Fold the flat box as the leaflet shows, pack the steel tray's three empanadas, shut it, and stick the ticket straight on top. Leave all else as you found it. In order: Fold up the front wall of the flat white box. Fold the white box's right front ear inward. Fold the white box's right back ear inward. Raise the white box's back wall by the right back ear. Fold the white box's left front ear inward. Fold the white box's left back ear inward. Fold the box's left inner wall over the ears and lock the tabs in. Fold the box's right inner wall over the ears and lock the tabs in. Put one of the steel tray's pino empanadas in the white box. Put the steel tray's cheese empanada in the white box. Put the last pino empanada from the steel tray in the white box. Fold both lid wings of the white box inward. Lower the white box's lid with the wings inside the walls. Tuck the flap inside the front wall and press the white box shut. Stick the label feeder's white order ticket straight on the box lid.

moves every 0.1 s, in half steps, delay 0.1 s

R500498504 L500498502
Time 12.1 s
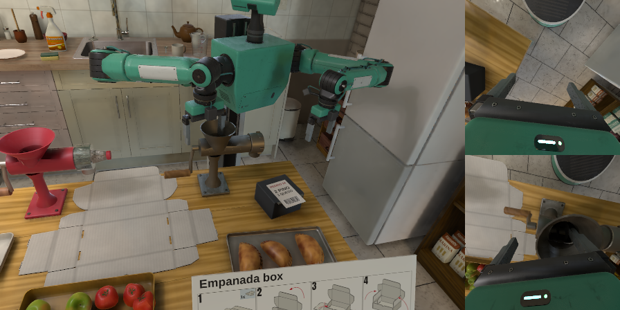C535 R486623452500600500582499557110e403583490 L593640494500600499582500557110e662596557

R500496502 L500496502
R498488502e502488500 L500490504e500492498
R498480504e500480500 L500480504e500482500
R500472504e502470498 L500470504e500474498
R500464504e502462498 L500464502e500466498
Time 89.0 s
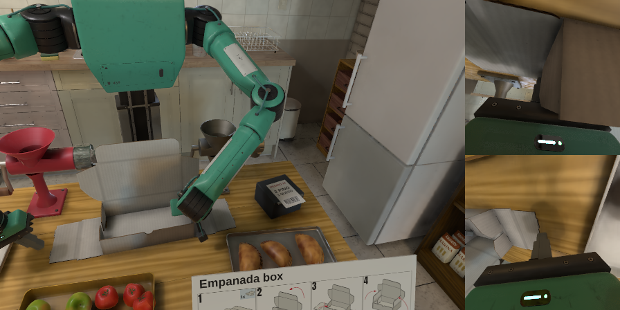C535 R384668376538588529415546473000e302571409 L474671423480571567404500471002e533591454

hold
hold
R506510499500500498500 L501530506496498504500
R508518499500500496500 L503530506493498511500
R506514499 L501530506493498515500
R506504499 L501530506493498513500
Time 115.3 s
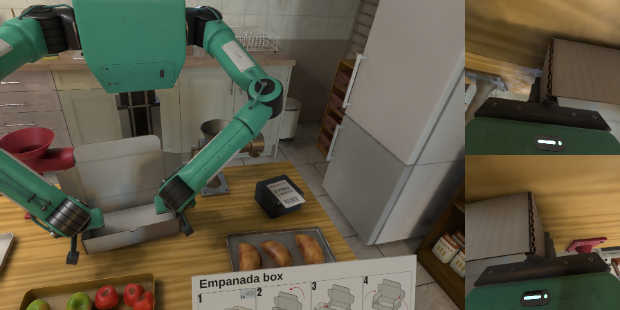C535 R406672398483580558406503467009e345572389 L464670419482581556405502467010e530584449

R459516490 L537498512
hold
hold
hold
R467516493503502512508 L535512513507504493508
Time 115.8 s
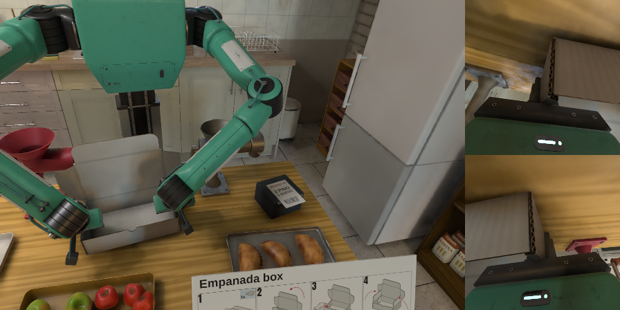C535 R406671398484579559406505467009e345572389 L464669419484581557406504467009e530583449

R474516497 L531520513508504497500
R482516500503502508508 L525524512508502499508
R488516501505502506500 L519526510508502501500
R488516501 L513524511510502501508
L511528511510504501500
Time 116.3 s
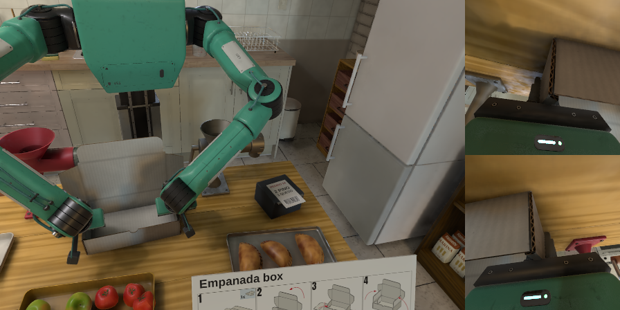C535 R406672398481580557405501468010e346572388 L464672418482581555406501467011e530585450

L507534509513502505500
R488512501 L503540510515502507500
L503540510515502507508
hold
hold
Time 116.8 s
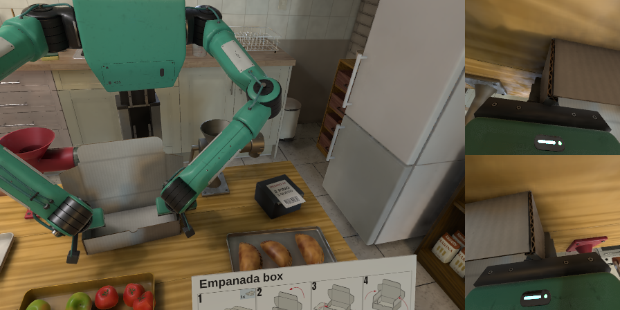C535 R406672398482581556405501468010e346572388 L464672418481582554405499468010e530586450

hold
hold
hold
hold
hold
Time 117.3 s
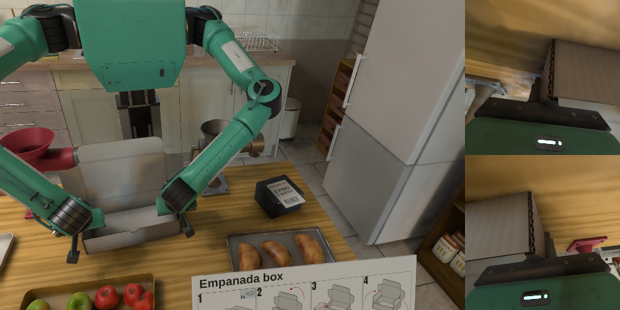C535 R406672398482580556405501468010e346573388 L464673418481582554405499468010e530586450

hold
hold
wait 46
L505538510521502506500
L503538510525502508500
L503538510529502507500
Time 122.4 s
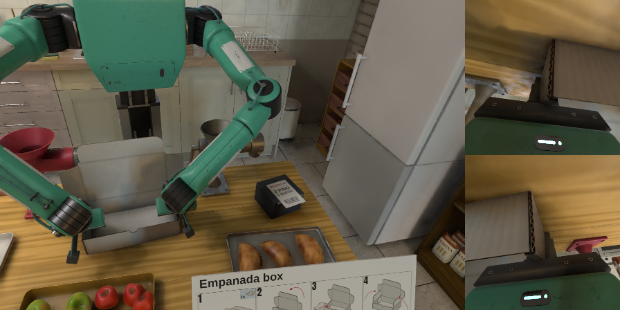C535 R406672398481580557405501468010e346573388 L464673418481582554405499468010e530586450

L503536510531502509500
hold
hold
hold
hold
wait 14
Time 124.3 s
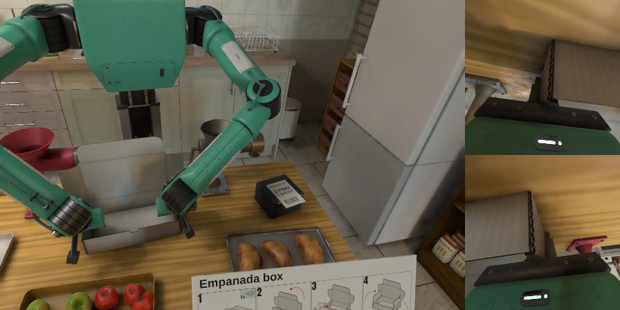C535 R406672398481580557405501468010e346573388 L464672418480581555405499468009e529587450

hold
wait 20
R494508499506500501507 L503524506519500504507
R498502500504500502500 L500512502510500503500
R502490500502500500500 L502494498504500500500
R510478501502502500500e504484498 L508480495500502500500
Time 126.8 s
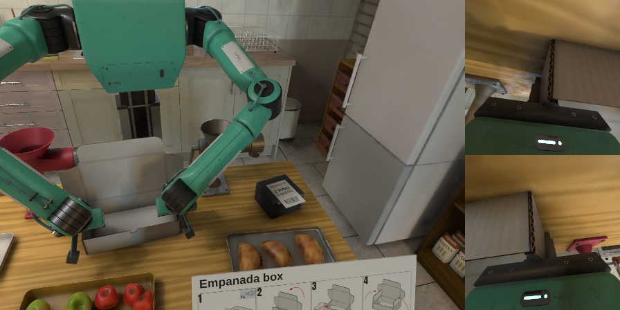C535 R406672398482580557405501468009e346572389 L464672418480581555405499468009e530587450

R527476507500508500500 L527478491498508498500
R546484515498512500500 L547484491496512498500
R560494518500514500500 L563494488498514500500
R568498515500516498500e540512496 L573500483498516500500
R570500515500516498500e544510496 L574502478498516500500
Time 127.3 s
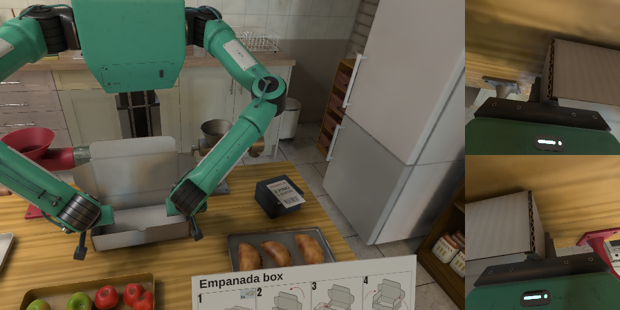C535 R416668400486580559403500477009e349571388 L475669415485581557403499476009e533583451

R570500513500516498500 L574500478498516500500
R572500515500516498500 L572500481500516500500
R568500515498516498500 L568500481500516500500
R552508513498512498500e534516503 L551508487498512500500
R533516507498508498500e528516503 L531516493500508500500
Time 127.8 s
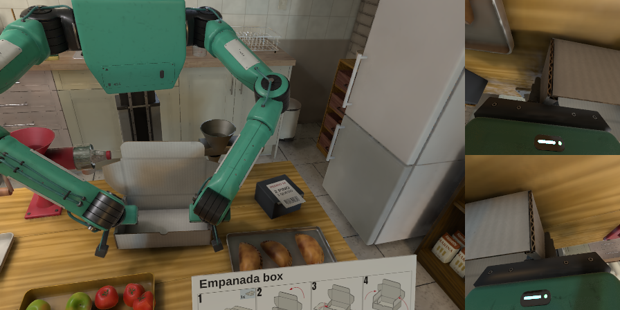C535 R433669403495580560400500491009e358574387 L494669409494581558400499491009e534581451

R517520504e522514502 L514520497500504500500
R506520503 L502520500
R502510502 L498510502
hold
hold
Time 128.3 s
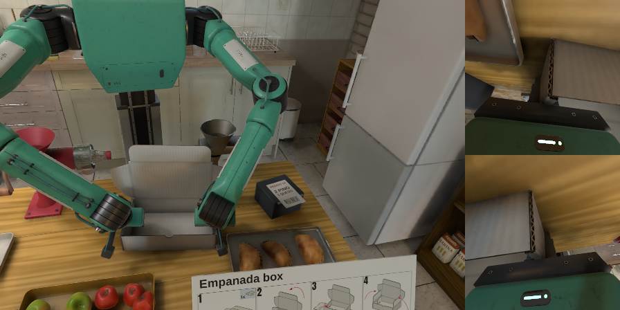C535 R436672404497581559400500494009e362576387 L497672408496582557400500493009e533583451

hold
R504506502 L500506504 B500501498
R506506501504498500500 L503506506504498502500 B500503495
R508506501 L505506510504496502500 B500504492
R510506501504496498500 L507506511 B500505490
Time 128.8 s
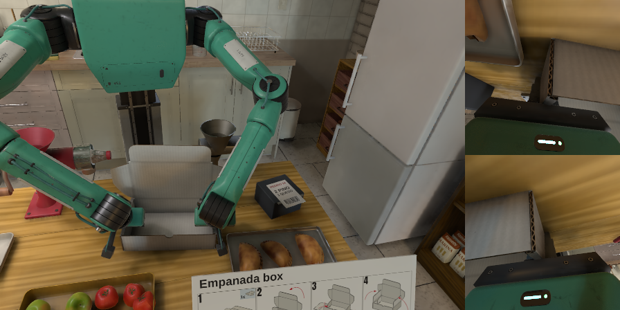C535 R436672404496581559400500493009e363576388 L497672408496582557400499493009e534583451

R512506501504496498500 L507506513504496500500 B500506488
R512506501504496500500 L510506515504494500500 B500507485
R516506500504494500500 L512506517504494502500 B500508483
R516506500504494500500 L512506517504492502500 B500509482
R516506500504494500500 L512506519504492502500 B500509480
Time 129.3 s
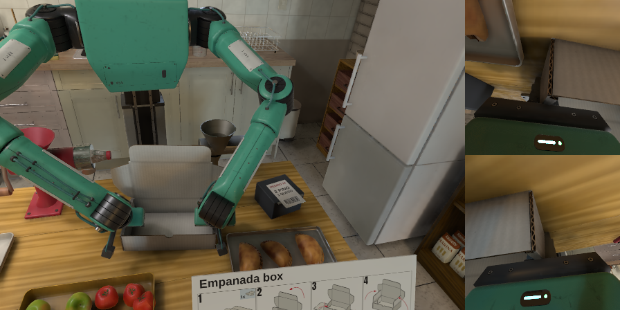C535 R436672404496581559400500493009e363577392 L497672408496582557400500493009e538582449

R518506500504492500500 L514506521504492502500e513500509 B501510478
R518506500504492500500 L514506521504492502500 B501511477
R518506500504492498500 L514506521504492500500 B500511477
R520506500504492498500 L514506521504492500500 B500511477
R520506500504492500500 L514506521504492502500 B500511476
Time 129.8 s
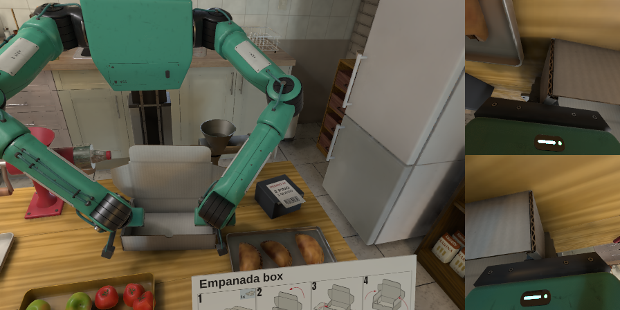C535 R436672404497581559400501493010e364578398 L497672408496582557400500493009e543581445

R520506500504492500500 L514506521504492502500 B500512476
R520506500502492500500 L514506521504492502500 B500512476
R518506502502492500500e534508501 L512506521504492502500 B501511477
R518506502504494498500e530508501 L514506521504492502500 B501510478
R516506500504494498500 L512506517504494502500 B500510480
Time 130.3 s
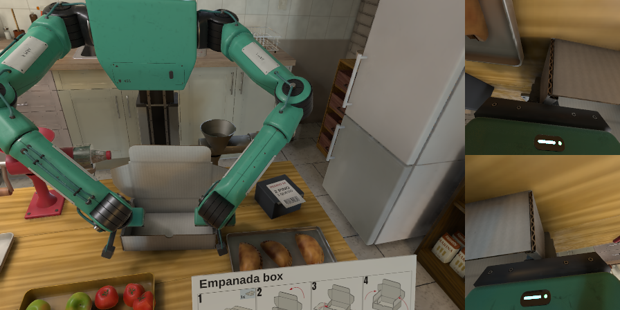C535 R436672404496581559400500493009e366579405 L497672408496582556400500493009e549580440

R516506500504494500500 L510506515504494502500 B500509481
R514506501504494500500 L510506515504494502500 B500508482
R512506501 L507506513504496502500 B500507484
R510506501504496498500 L505506512504496502500 B500507486
R508506501 L503506510 B500506489
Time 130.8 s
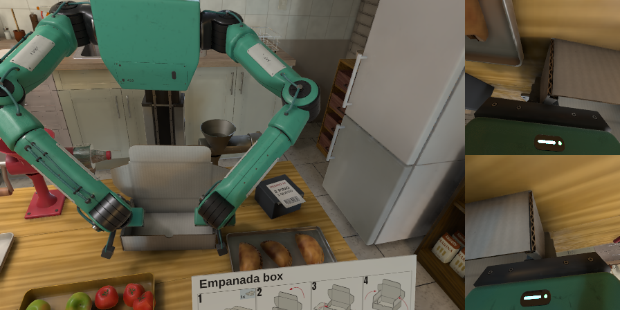C535 R436672404497581559400500493009e368579410 L496672408496583556400500493009e552579436

R506506501504498500500 L501506508504498502500 B500504491
R504506502 L501506506 B500503494
B500502497
R500506502
hold
